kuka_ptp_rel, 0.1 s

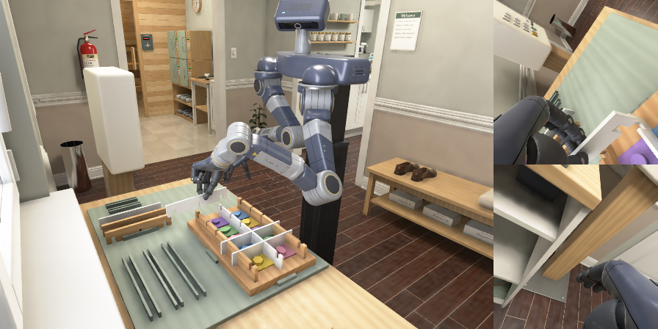R joints 84 -50 -3 122 37 -70 -94, 211 -240 786, 0 0 -100, 100 0 0, 96, tips 15 -12 123, 21 106 124, 4 106 125, -13 107 122, -28 104 102. L joints 64 47 -55 98 72 -90 -68, 483 270 994, 31 8 -95, -25 97 0, 2, tips 15 -37 124, 24 -53 126, 6 -54 125, -9 -40 59, -20 -39 54. Torso joints 623. Base. Camera 656 1145 1448, -31 -87 -37, -94 33 1

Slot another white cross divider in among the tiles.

R: PTP_REL {A1 0.01, A2 -0.02, A3 -0.03, A4 0.08, A5 -0.04, A6 -0.04, A7 0.06}
L: PTP_REL {A1 4.23, A2 -1.30, A3 0.22, A4 1.82, A5 1.12, A6 -2.58, A7 -2.12}
L: GRIP(0.0)
